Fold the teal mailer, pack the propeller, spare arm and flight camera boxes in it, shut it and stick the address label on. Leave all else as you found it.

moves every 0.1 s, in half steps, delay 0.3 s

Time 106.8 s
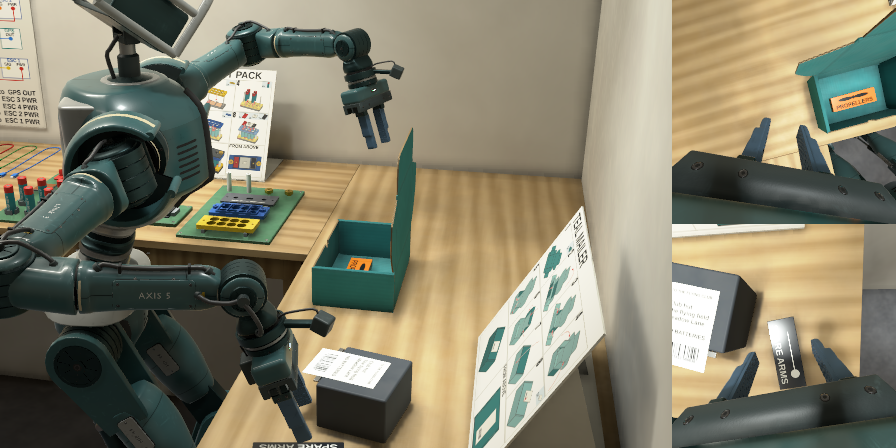C523 R489688498534594500500500400073e396629494 L526649696527595485437505422038e452606750

R499502501
R494512503500502500500
R491524502
R491540502500502500500
R493552501501502501497
R497548500
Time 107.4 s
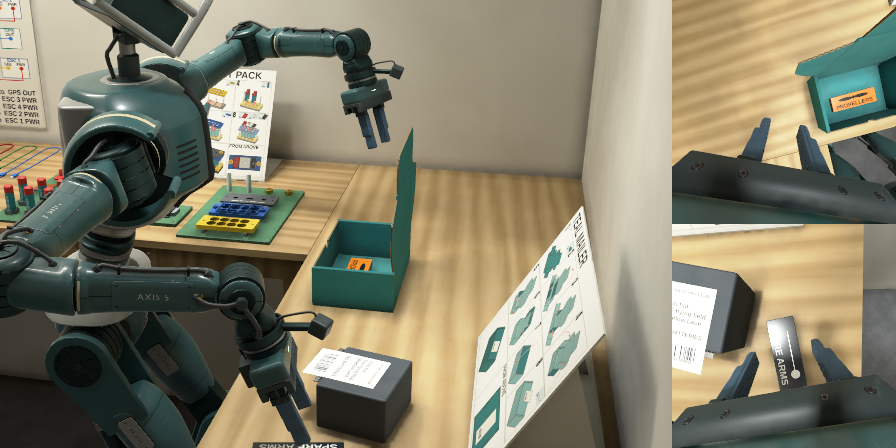C523 R489690498534594499499500400073e395629495 L526649696527595485437505422038e452606750

R499538501
R500526500e504504499
R500518500
R500510500
hold
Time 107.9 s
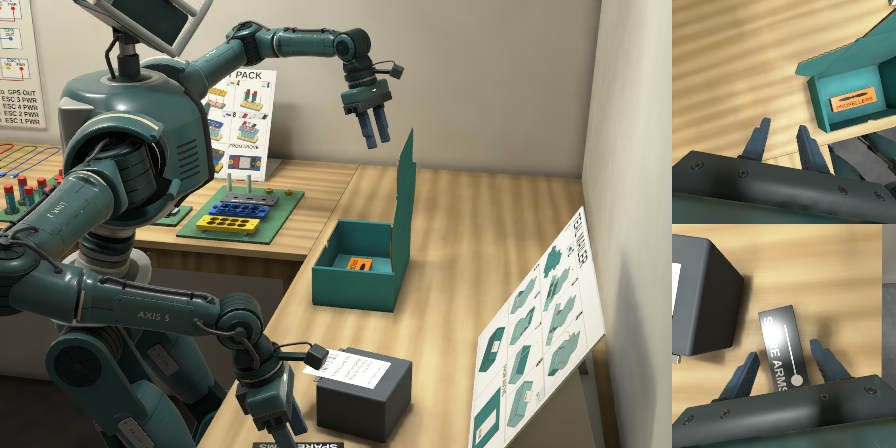C523 R487702499534594500499500400070e397628494 L526649696527595485437505422038e452606750

hold
R500500500500500500497
R500500500500500500496
R500500500500500500497
hold
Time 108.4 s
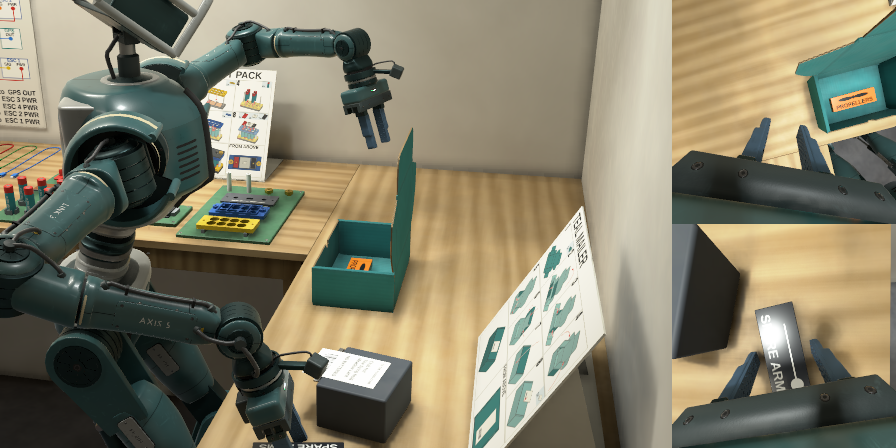C523 R487704499534594500499500400070e398628494 L526649696527595485437505422038e452606750

R500500500500500500497
hold
R500500500500500500497
hold
R500500500500500500497
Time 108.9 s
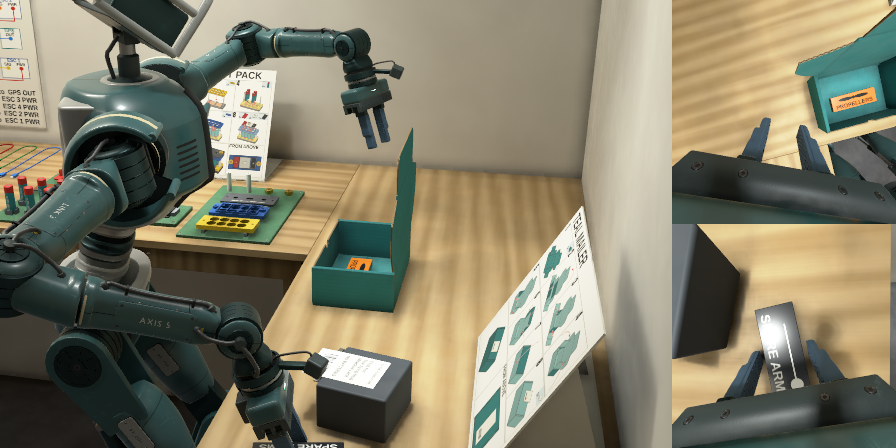C523 R487704499534594500499500400061e398628494 L526649696527595485437505422038e452606750

hold
R500500500500500500497
hold
R500500500500500500497
hold
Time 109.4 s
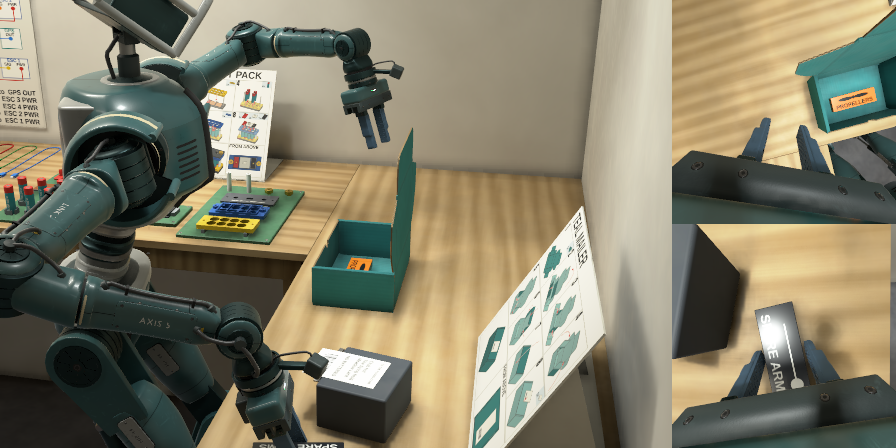C523 R487704498534594499499500400052e398628494 L526649696527595485437505422038e452606750

R500498500500500500497
hold
R500500500
hold
hold
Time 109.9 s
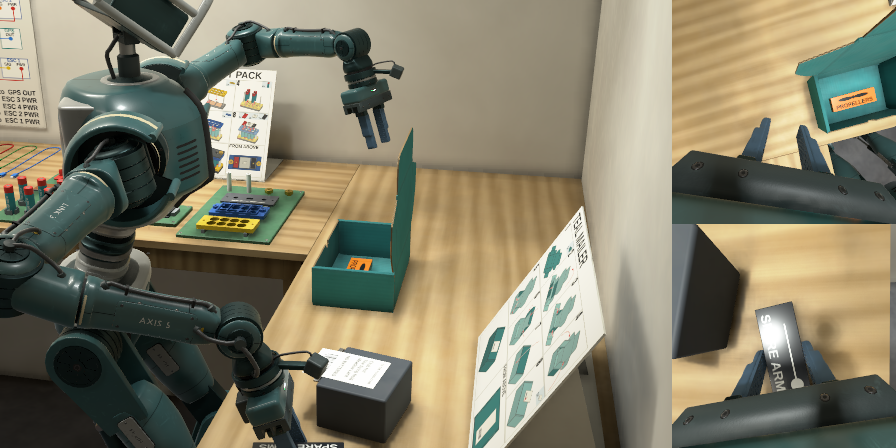C523 R487704498534594500499500400049e398628494 L526649696527595485437505422038e452606750

hold
R500476500
R500450503
R502426514503496497500
R509410530505488493500e484508506
R514406547507482490500e491514505
R517410560510478491500e503510500
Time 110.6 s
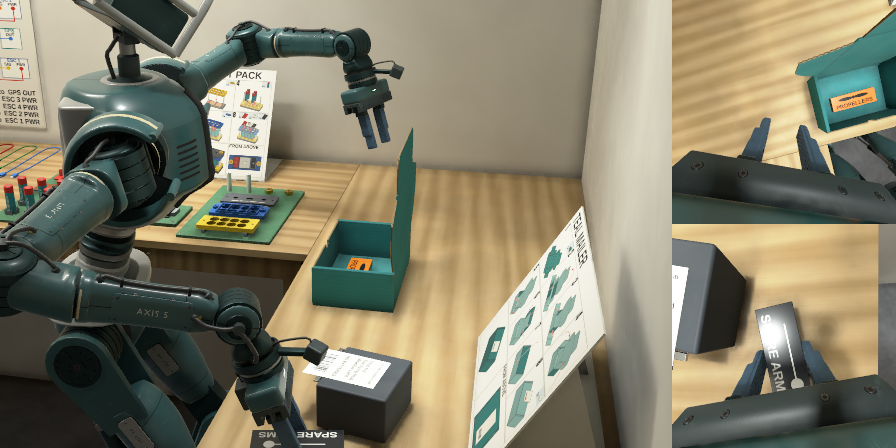C523 R487694500535594501500501400049e395628495 L526649696527595485437505422038e452606750

R518412567512476489500e511506498
R518416570512474489500
R517418574510474491500
R514422577509472492500
R512424581506472492500
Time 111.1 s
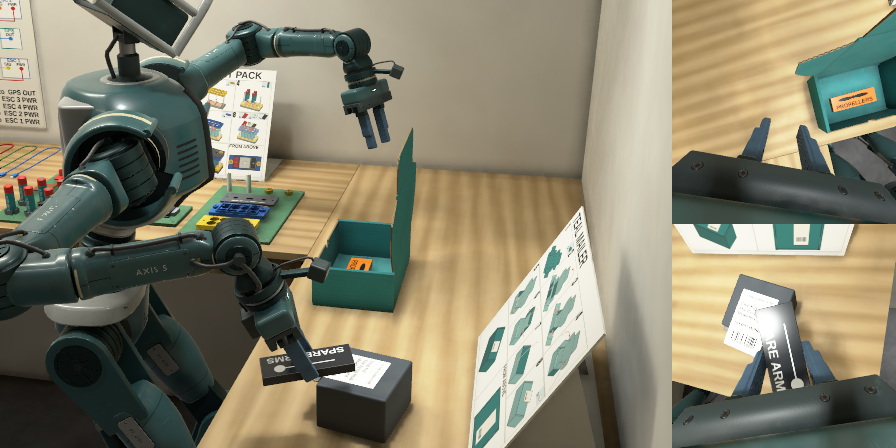C523 R492669516542589517520509403049e396630495 L526649696527595485437505422038e452605750

R511428583505472493500
R508432588502472496500
R505440591499472499500
R503450595497470500500
R501456599494470500500
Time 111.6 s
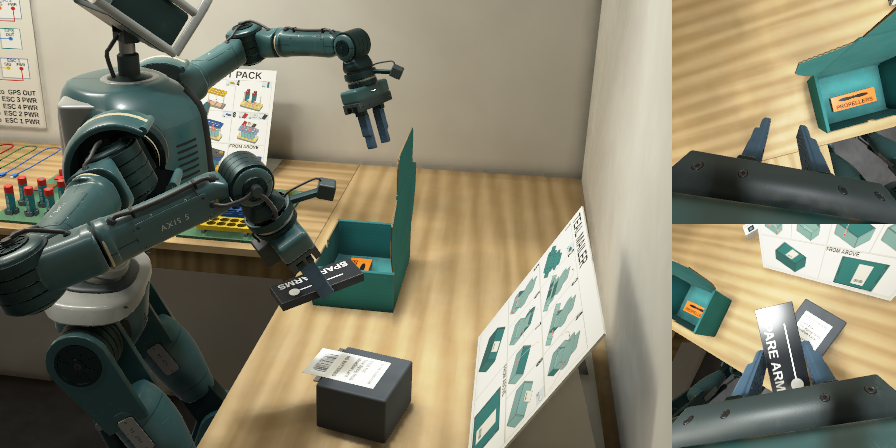C523 R495649538540586532545512412049e408626492 L526649696527595485437505422038e452606750

R501468602491470502500
R500480603490470504500
R501494605487472504500e602442526
R501506605486472502500
R504516602487474504500
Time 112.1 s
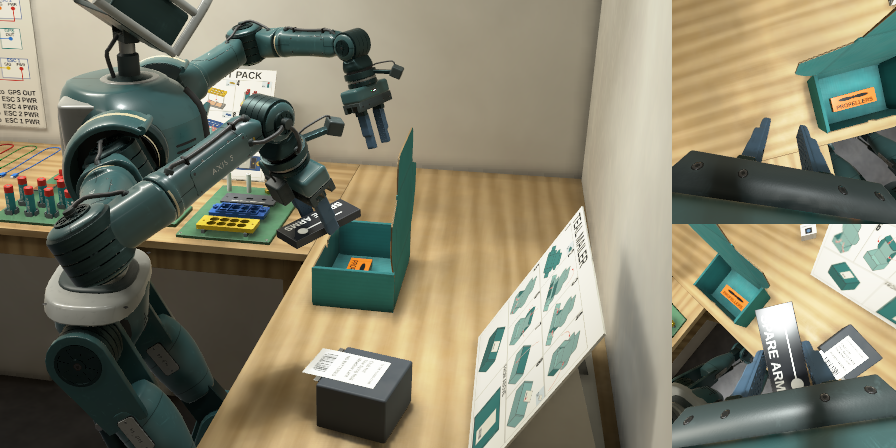C523 R496639565529589536568507427049e432614492 L526649696527595485437505422038e452606750

R506526601487474504500
R510536597487476504500
R511544595490478504500e593470575
R516550594493480501500
R519552589494480500500
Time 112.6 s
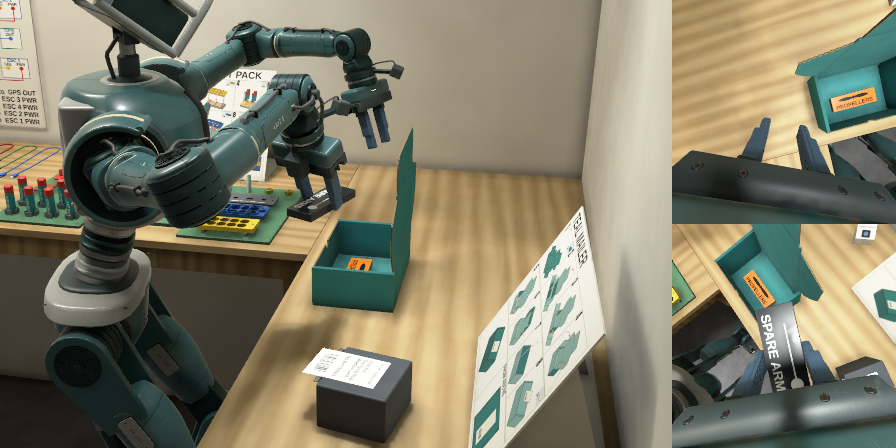C523 R497644593518594529584501445049e461601507 L526649696527595485437505422038e452606750

R523556587496480501500
R525558586499480501500
R530560583501482499500e553522576
R533560581504482499500e545526573
R535560579506482497500
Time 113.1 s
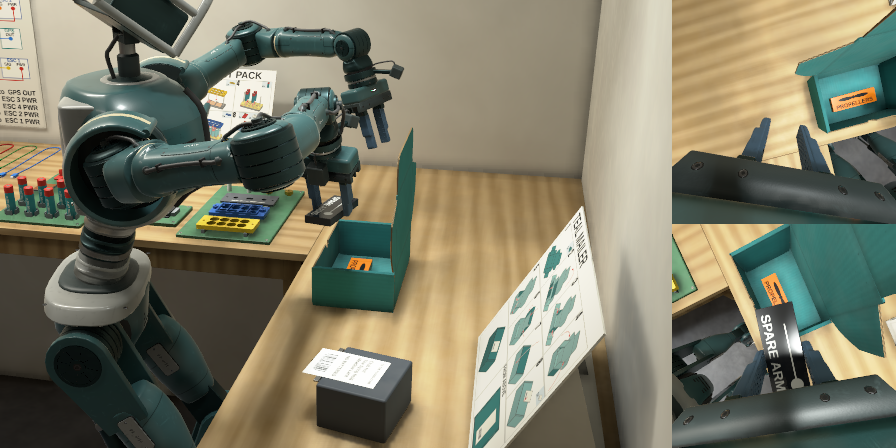C523 R502659618511596527593500463049e482601529 L526649696527595485437505422038e452606750

R536560575507484496500
R530550559506488497500
R522536542504492499500
R515518522504496499500
hold
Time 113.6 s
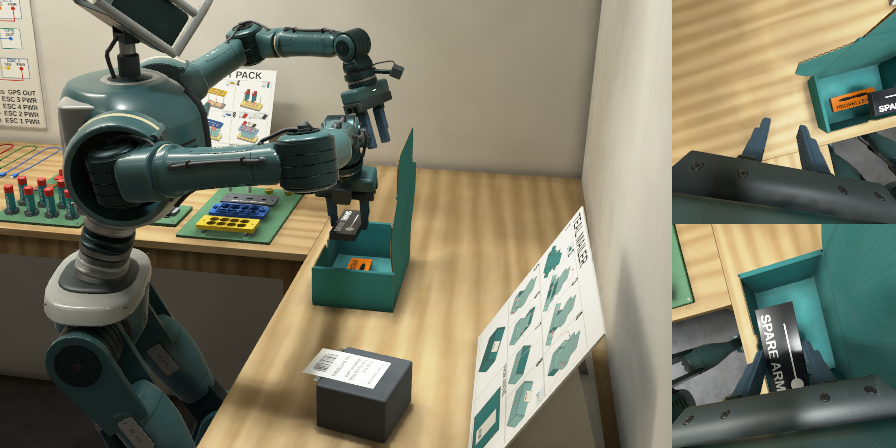C523 R510675638507595532597500477049e492610548 L526649696527595485437505422038e452606750

hold
hold
R501514499
R501530499
R503546500
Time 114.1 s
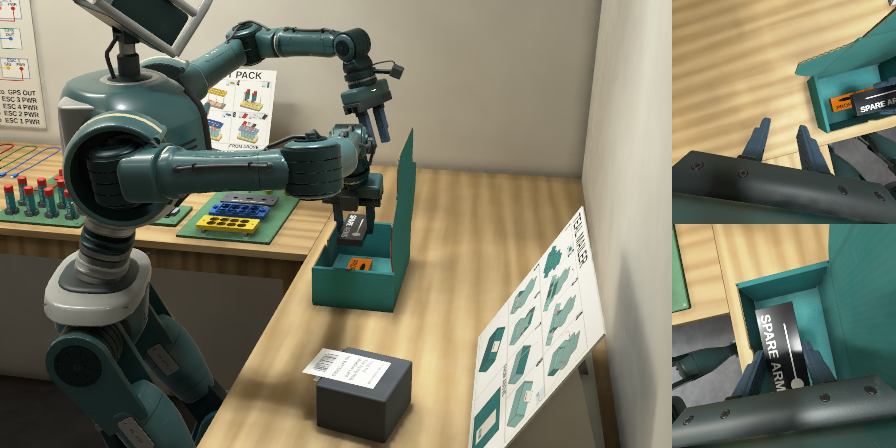C523 R512677641507594533598500479049e493612550 L526649696527595485437505422038e452606750

R501556501e504522510
R501560501
R500556500
R501546499
R501534499
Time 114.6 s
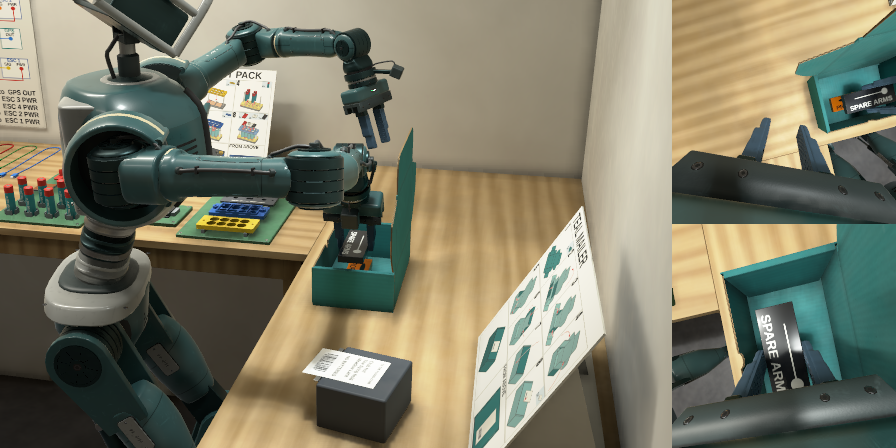C523 R513690641507594533598500479049e494618552 L526649696527595485437505422038e452606750

R500524500
R500516500
hold
R500502500500498500517
hold
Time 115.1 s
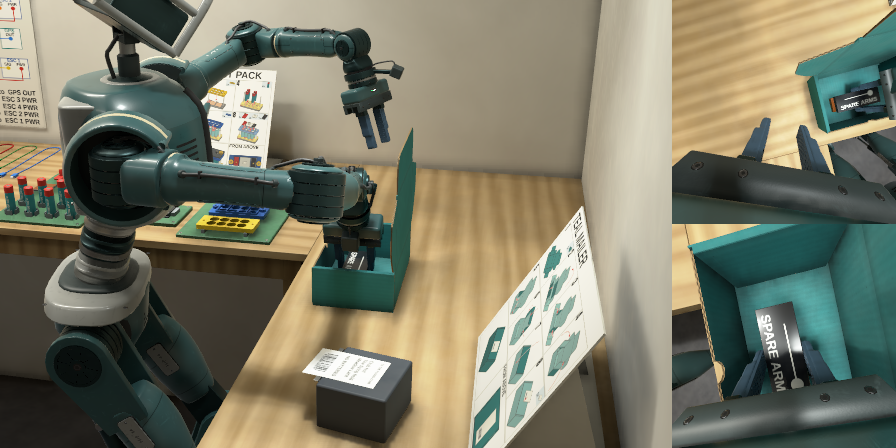C523 R513699641507594533598500479049e494624553 L526649696527595485437505422038e452606750

R500500500500500500500
hold
hold
hold
R500476500
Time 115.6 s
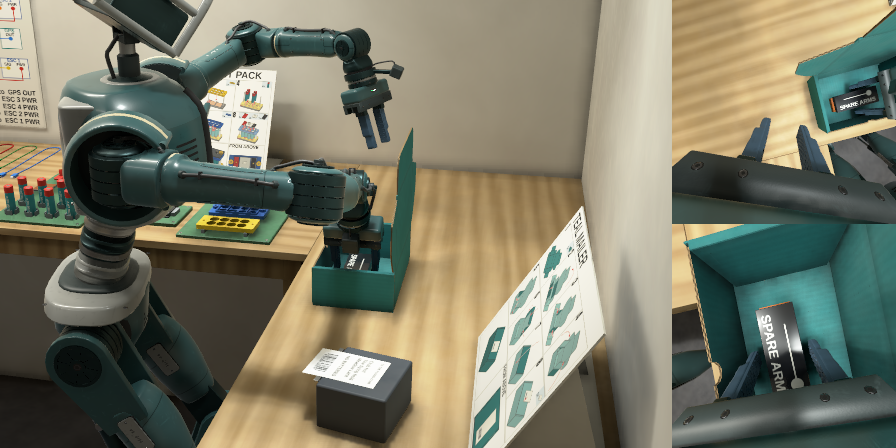C523 R513699641507594533598500480066e494624553 L526649696527595485437505422038e452606750

R500450500
R499420499e498452491
R495404491499502501500e494440484
R484404468497510503500
R471422442495518507500
R467436419493524510500
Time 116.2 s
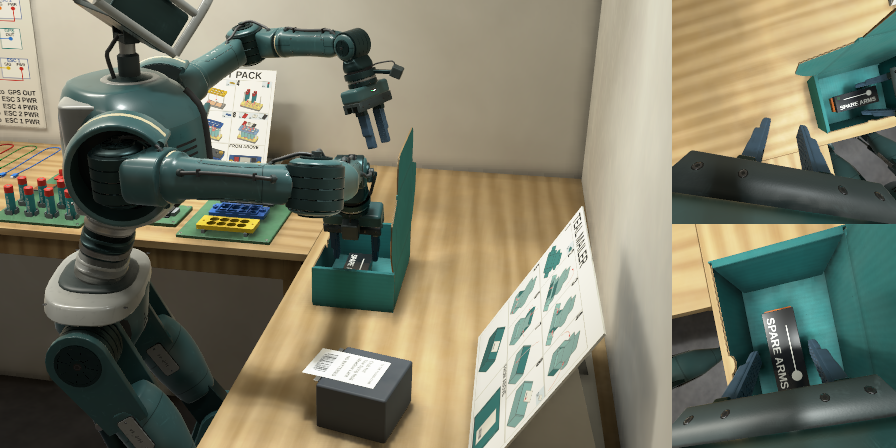C523 R513686641507594533598500480066e493614550 L526649696527595485437505422038e452606750

R467448408490528509503
R476454403488532508500e458460430
R486456399487534507500e453464431
R499460395486534505500e453476437
R513464393486534505500e452480441
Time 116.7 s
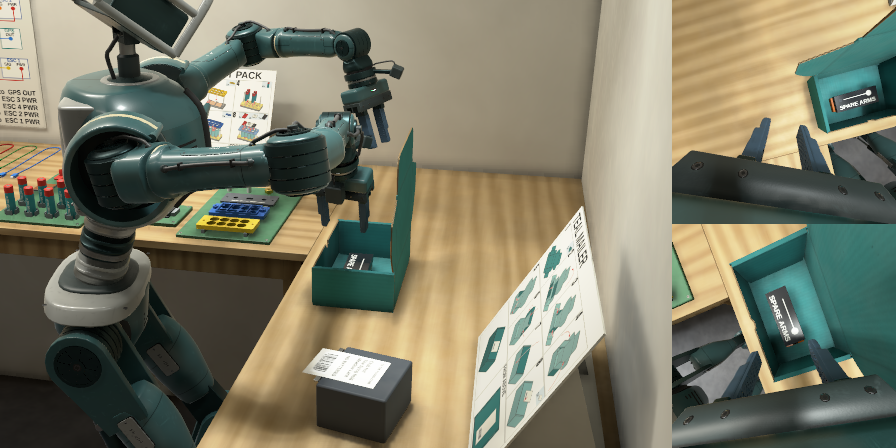C523 R505667622508596526592504460069e485603533 L526649696527595484437505422038e452606750

R530470397487532504500e455486451
R547474397487532501503
R558482406490526498500
R570488414494522497500
R581494423500518494500
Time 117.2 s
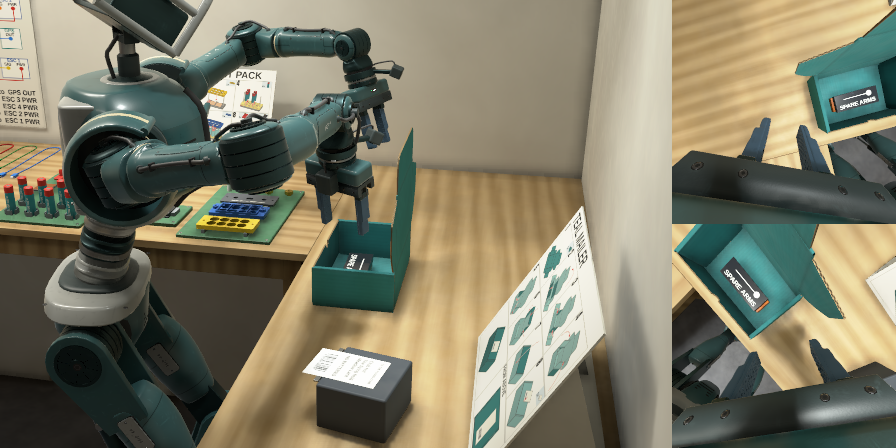C523 R510656591511599510573499431069e472598517 L526649696527595484437505422038e452606750

R592500432503514492500e493510490
R597504443506508489500e501508499
R601506453509504489500
R604512462513500488500
R603516468515498486500
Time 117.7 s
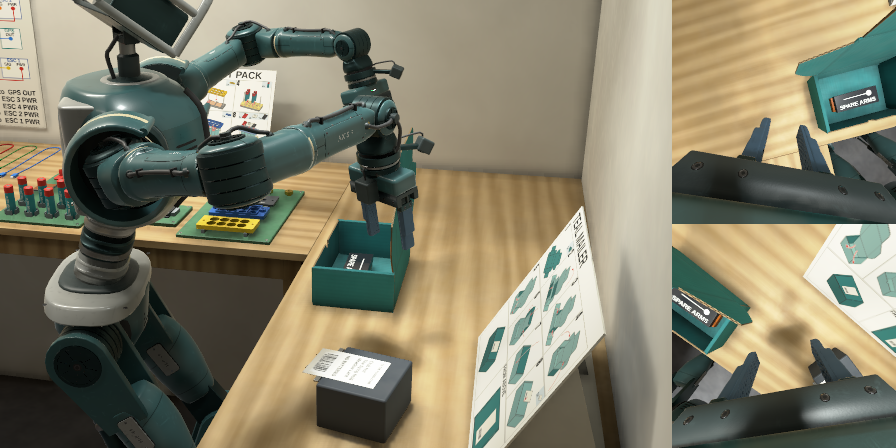C523 R530654572516598509562497421072e469601513 L526649696527595485437505422038e452606750

R585514477512498489500
R562510484507498490500
R533504494505498493500
hold
R501498501
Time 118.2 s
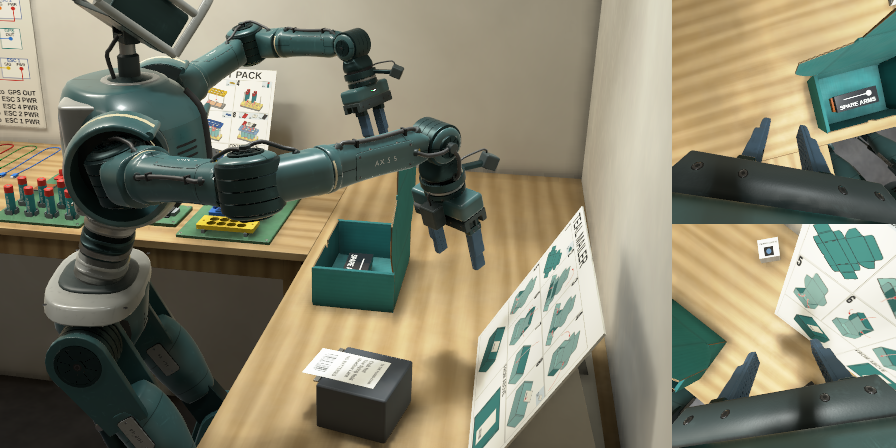C523 R554658563525595519561500421072e475608517 L526649696527595485437505422038e452606750

hold
hold
B499498507
B499495519
B500491533
B501487545
